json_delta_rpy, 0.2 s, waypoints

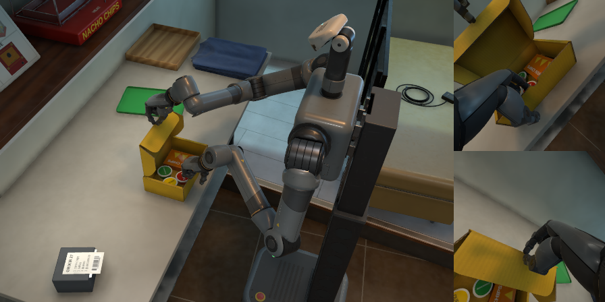R 631 52 1118, 11 3 -99, 98 -18 10, 0, tips 17 37 120, 24 50 121, 6 44 68, -13 40 59. L 457 105 935, 2 0 -100, -97 25 -2, 24, tips 17 -18 124, 26 -74 125, 6 -44 75, -13 -41 67. Base. Camera -15 1153 2205, 23 -68 -70, -94 -34 2

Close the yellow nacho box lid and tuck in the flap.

{"right": {"position": {"x": 0.3, "y": 1.7, "z": -19.7}, "rotation": {"roll": -1.0, "pitch": 3.8, "yaw": 0.0}, "grip": 0.08, "thumb": {"thumb_x": 0.0, "thumb_y": -11.1, "thumb_z": 2.5}, "index": {"index_x": 1.0, "index_y": 8.0, "index_z": 2.5}, "middle": {"middle_x": 0.0, "middle_y": 0.0, "middle_z": -2.0}, "ring": {"ring_x": 0.0, "ring_y": 0.5, "ring_z": -1.1}}, "left": {"position": {"x": -0.1, "y": -0.1, "z": -10.5}, "rotation": {"roll": -0.1, "pitch": 1.3, "yaw": -0.1}, "grip": 0.26, "thumb": {"thumb_x": 0.1, "thumb_y": 0.2, "thumb_z": 0.0}, "index": {"index_x": 0.2, "index_y": 0.1, "index_z": 0.0}, "middle": {"middle_x": 0.0, "middle_y": -0.7, "middle_z": 3.9}, "ring": {"ring_x": -0.1, "ring_y": 0.0, "ring_z": 0.1}}, "base": {"forward": -0.1, "left": 0.0, "turn_left": 0.0}}
